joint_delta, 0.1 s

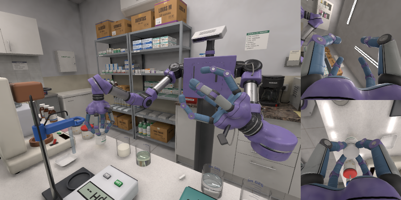R joints 48 22 70 83 -154 111, 693 -465 99, 7 0 -100, 59 -80 4, 46, tips 0 -31 178, 33 0 178, 0 35 178, -33 0 179. L joints 39 1 68 -83 90 -31, 713 52 383, 8 -81 57, 94 25 23, 88, tips 0 54 179, 54 0 179, 0 -54 179, -54 0 179. Camera 1162 152 446, -84 -50 -24, -50 86 -3

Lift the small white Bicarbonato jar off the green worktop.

R514493542549489536485t500523488i467500481m500468482r534499481 L500500499500500500499t500500500i500500500m500500500r500500500
